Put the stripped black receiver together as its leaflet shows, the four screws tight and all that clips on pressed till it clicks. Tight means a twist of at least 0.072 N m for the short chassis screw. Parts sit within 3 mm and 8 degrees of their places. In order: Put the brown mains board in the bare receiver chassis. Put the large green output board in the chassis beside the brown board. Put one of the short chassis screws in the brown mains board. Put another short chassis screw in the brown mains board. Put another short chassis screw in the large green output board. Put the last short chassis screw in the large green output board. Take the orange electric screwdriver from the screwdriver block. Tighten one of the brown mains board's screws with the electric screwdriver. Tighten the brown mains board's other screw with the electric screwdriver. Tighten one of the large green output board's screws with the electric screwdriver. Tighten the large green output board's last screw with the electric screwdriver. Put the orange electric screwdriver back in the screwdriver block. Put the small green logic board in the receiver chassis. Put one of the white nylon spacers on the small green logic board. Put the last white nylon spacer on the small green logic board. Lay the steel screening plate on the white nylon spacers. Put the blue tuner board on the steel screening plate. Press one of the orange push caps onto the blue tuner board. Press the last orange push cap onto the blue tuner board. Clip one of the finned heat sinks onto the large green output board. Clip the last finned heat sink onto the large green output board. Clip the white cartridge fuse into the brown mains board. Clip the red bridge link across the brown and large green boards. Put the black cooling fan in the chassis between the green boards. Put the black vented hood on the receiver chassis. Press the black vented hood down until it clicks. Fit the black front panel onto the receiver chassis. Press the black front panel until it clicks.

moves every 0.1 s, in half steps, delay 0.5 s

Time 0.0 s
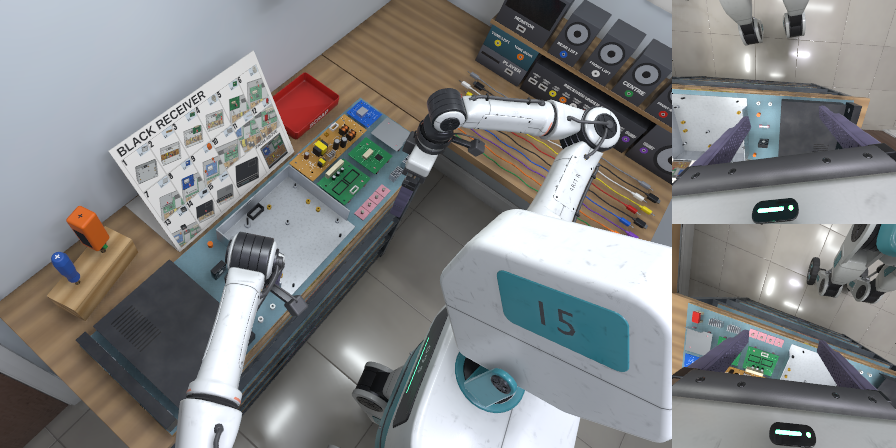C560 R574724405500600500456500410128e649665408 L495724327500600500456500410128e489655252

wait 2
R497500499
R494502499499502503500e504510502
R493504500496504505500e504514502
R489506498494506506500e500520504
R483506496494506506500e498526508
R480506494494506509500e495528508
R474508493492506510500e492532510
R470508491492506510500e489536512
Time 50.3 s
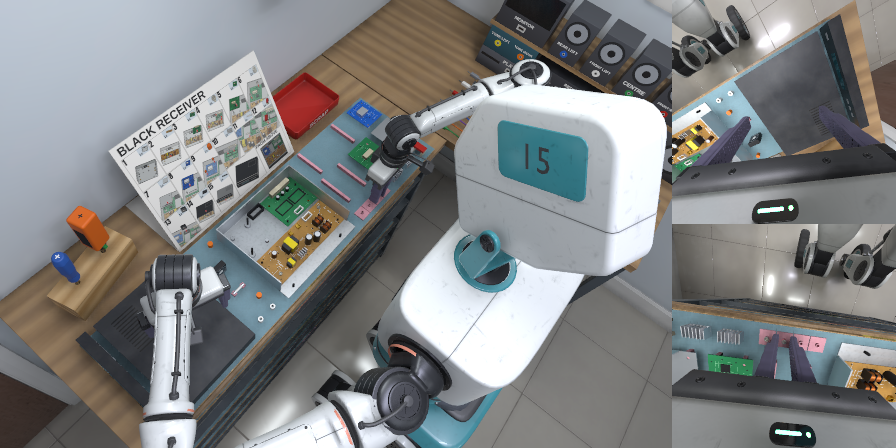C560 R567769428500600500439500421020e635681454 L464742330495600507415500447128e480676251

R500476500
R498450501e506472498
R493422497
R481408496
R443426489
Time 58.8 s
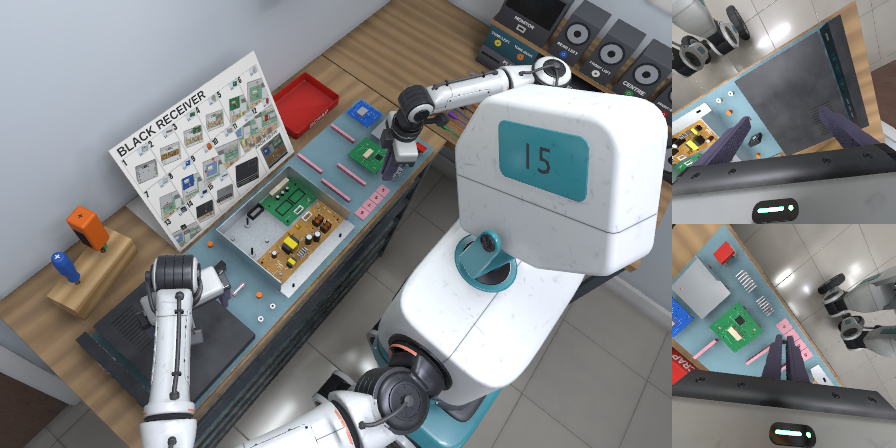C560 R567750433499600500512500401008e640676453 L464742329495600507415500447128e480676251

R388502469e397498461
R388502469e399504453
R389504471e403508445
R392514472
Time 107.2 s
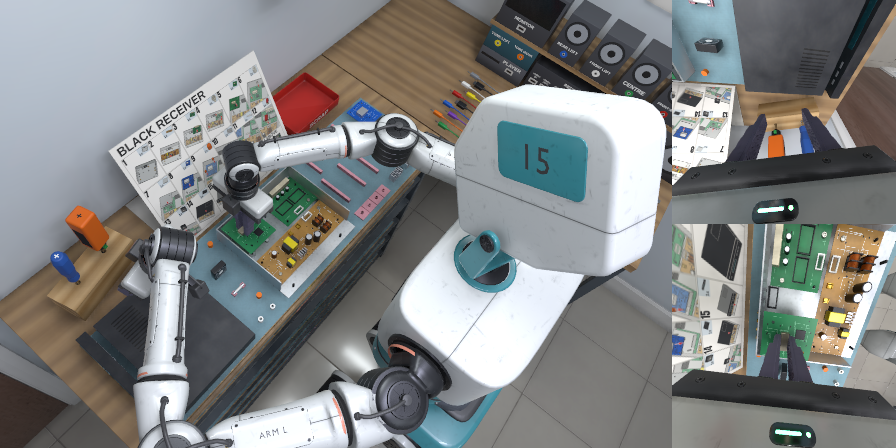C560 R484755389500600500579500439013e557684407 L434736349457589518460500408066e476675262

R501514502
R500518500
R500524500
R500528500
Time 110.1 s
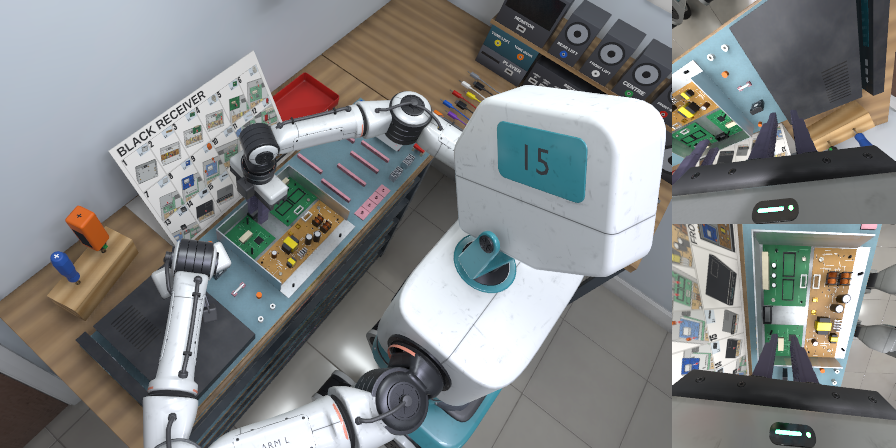C560 R493747397499600500569501428024e565679422 L464741349485596524413499450024e477676258

R584488572498540501500e596494543 L562540496487542501500e491502553
R586488571498540501500e598496535 L529538498493520500500
R586486571498538501500 L511522498497508499500
R584486572498538501500
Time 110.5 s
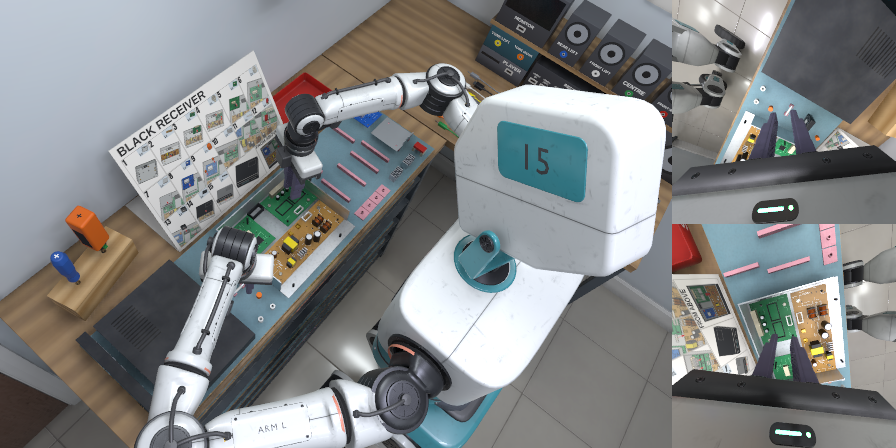C560 R512743413497600499545501411024e585678440 L489746348500599511400499505024e475675267

R585488574500538500500 L500500500
R584492572500538500500
R579498568500536500500
R569508560500532500500e575504495
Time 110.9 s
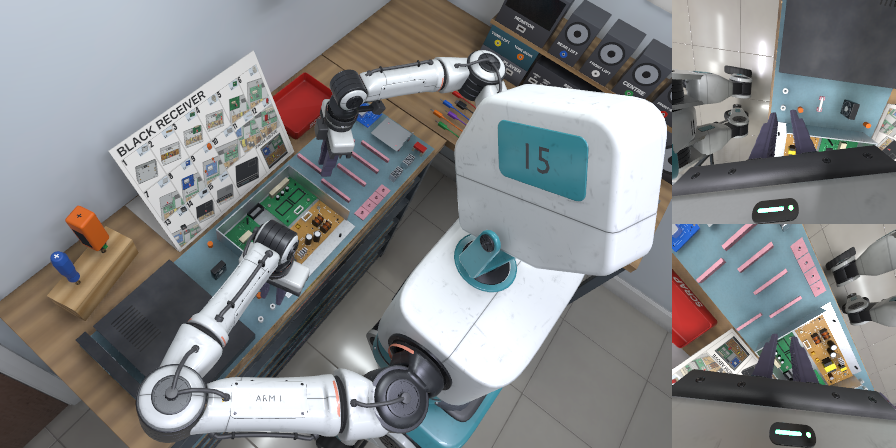C560 R531741429494600500516501401024e607676451 L503754347500600500408500538024e473675280

R547520541500522500500
R525524520500512500500
R510516508
hold
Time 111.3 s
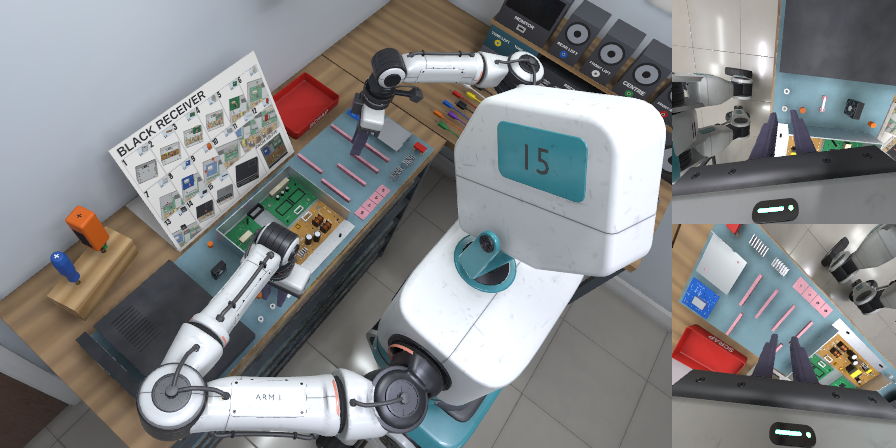C560 R550738445492600501487500401024e629677454 L504755347500600500408500539024e473676280

hold
hold
L498518501
L498538501
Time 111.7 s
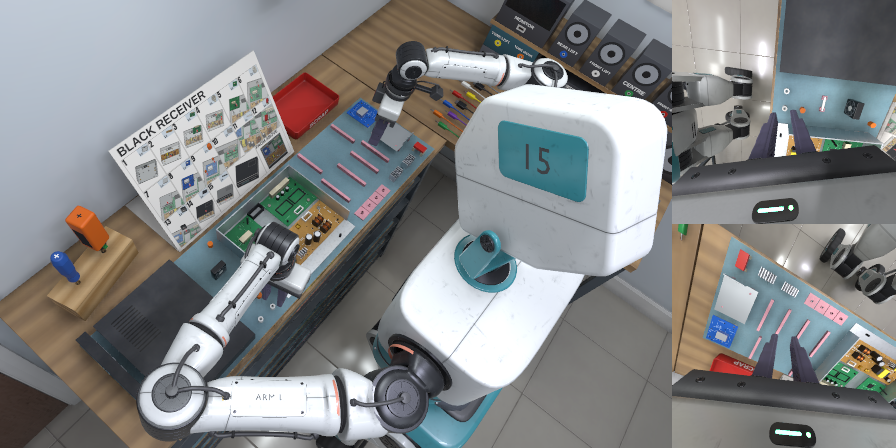C560 R561741454492600502469499405024e641679453 L504755347500600500408500539024e473676280

L498554501
L498560501
L500548500
L502530499
L500514500
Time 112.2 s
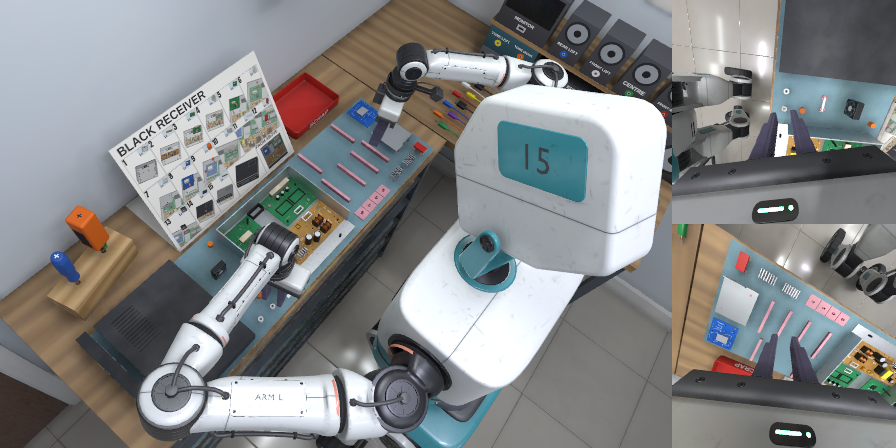C560 R561742455492600502469500405024e642679453 L504757347500600500408500539024e473676280

hold
L500500500
L500500500501500502476
hold
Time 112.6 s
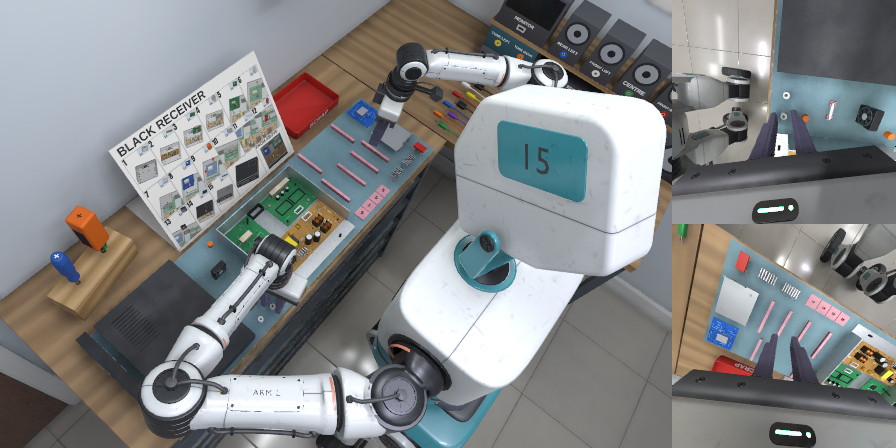C560 R561742455492600502469500405024e642679453 L503768347500600499408501539024e472682282

hold
hold
hold
hold
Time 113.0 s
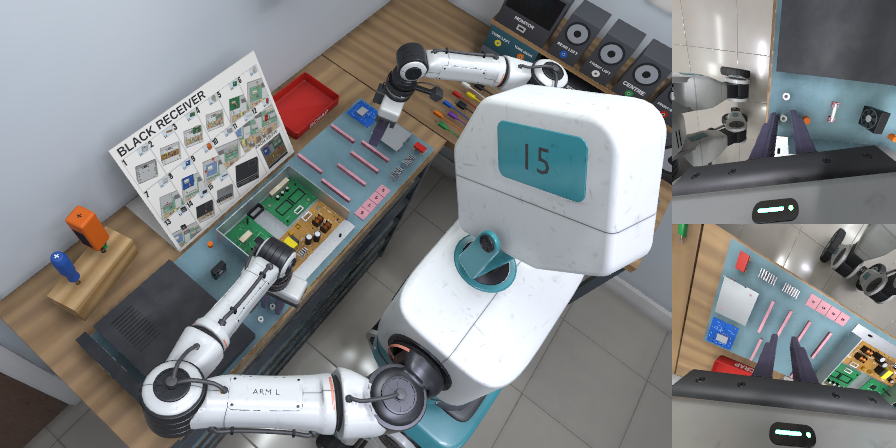C560 R561742455492600502469500405024e642679453 L504770347500600500408500539024e472683282

hold
hold
L500480500
L500458500
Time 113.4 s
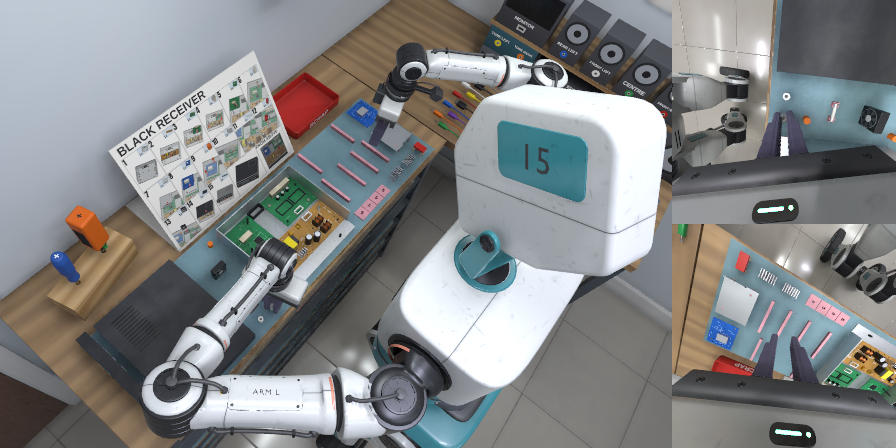C560 R561742455492600502469500405024e641679453 L503770347500600500408500539011e472683282

L500432500e501460487
L499416506499500498500
R500500500 L488422534
L475442568
L468466591
L465486601
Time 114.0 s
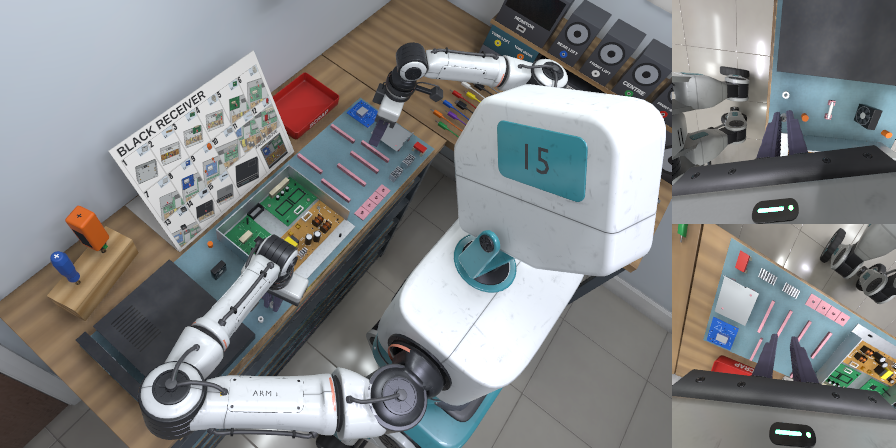C560 R561742455492600502469500405024e641679453 L503765348499600500408499539011e472681281

L463496602e512496582
L461500603
L461506603
L461512603
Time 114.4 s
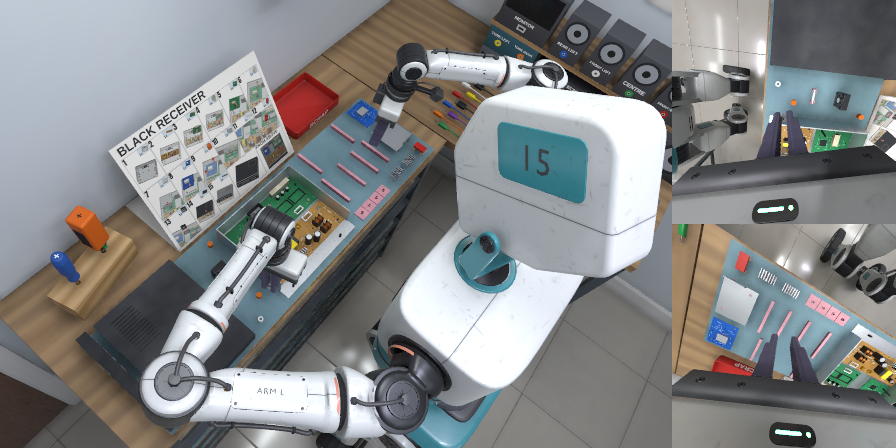C560 R561742454492600502469500405024e641679453 L501749355500600500408501539011e473673286

L465524591
L471536573
L481540545
L490536518e508514516
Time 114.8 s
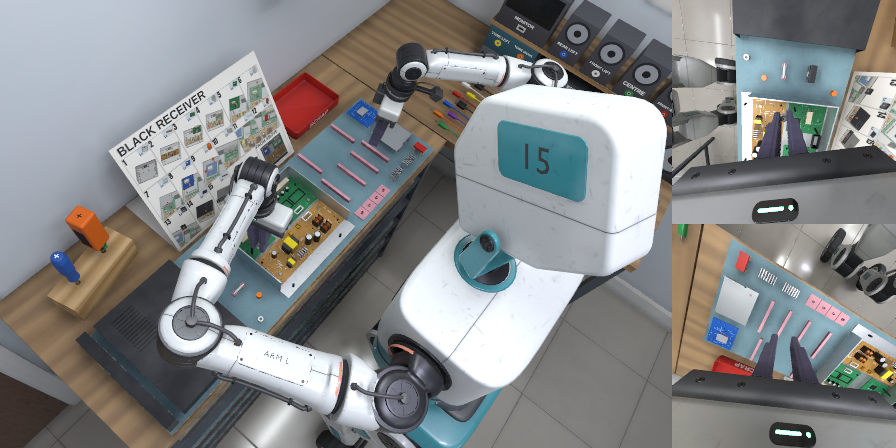C560 R561742455492600502469500405024e641679453 L493747377501600499408501539011e476673305

L495524503e501502502
Le499500498
hold
hold
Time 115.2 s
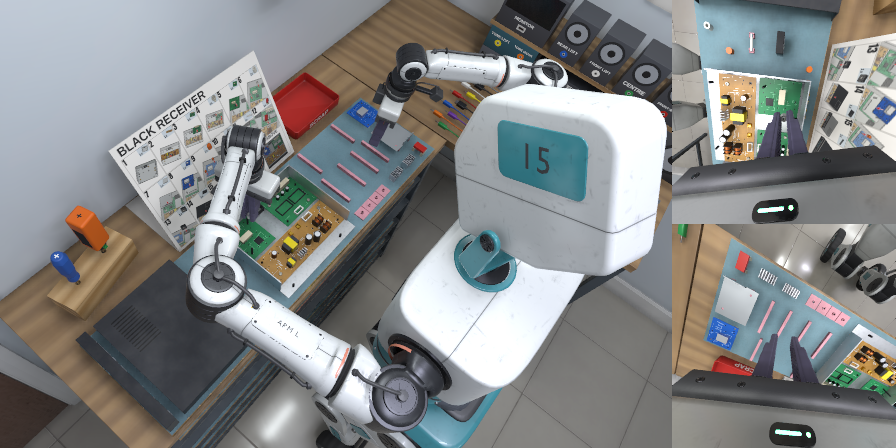C560 R561742455492600502469500405024e641679453 L486752397501600499408502539011e483678323

hold
L500508500
L500516500
L500518500
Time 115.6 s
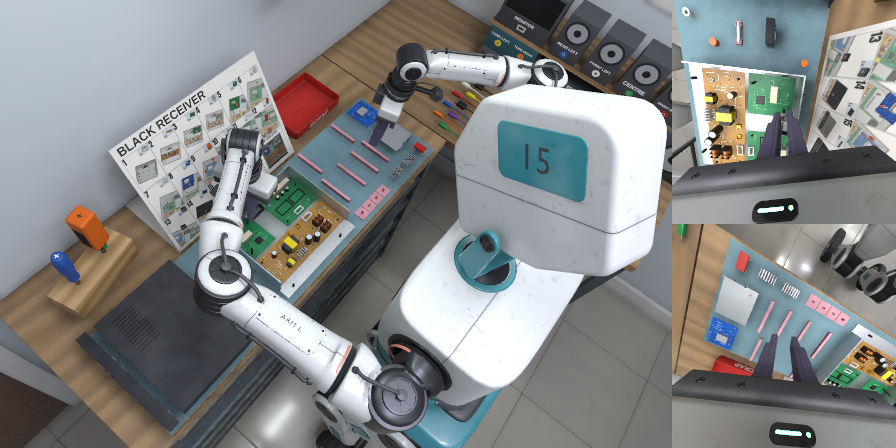C560 R561742455492600502469500405024e641679453 L484757399500600500408500539011e484680325

L500516500
L500522500
L500528500
L500528500
L500524500
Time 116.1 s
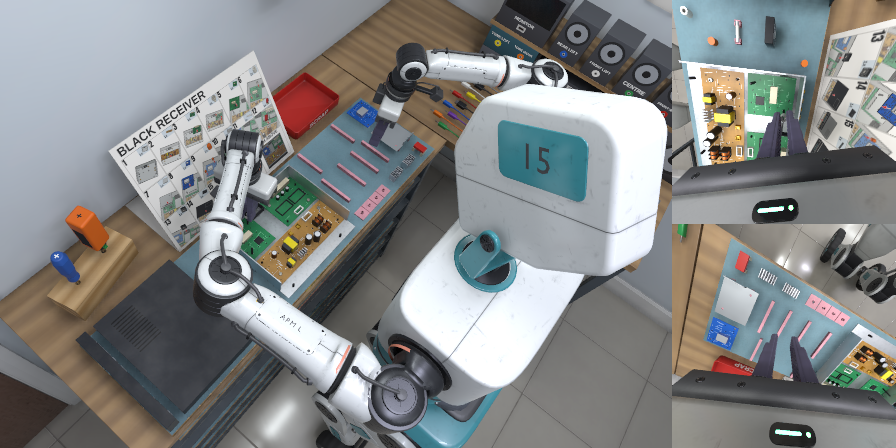C560 R561742455492600502469500405024e642679453 L484758399500600500408500539011e484681325

L500514500
hold
L500502500
hold
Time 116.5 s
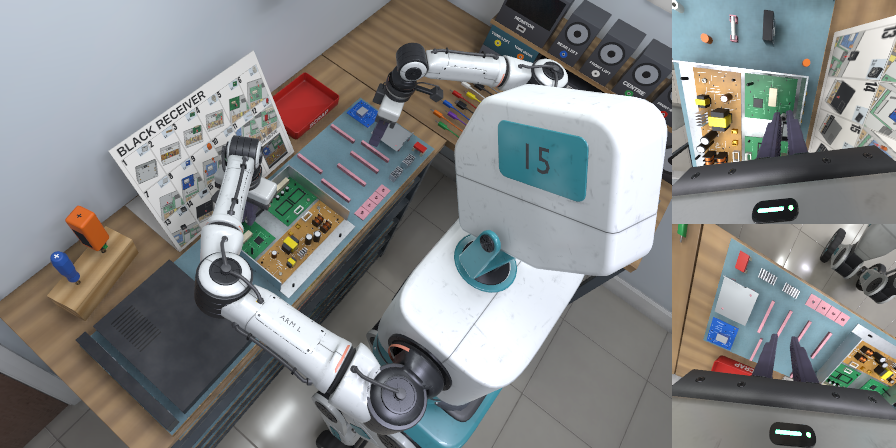C560 R561742455492600502469500405024e642679453 L484763399500600500408500539011e484683325

L500502500500500500510
L500502500500500500508
hold
hold
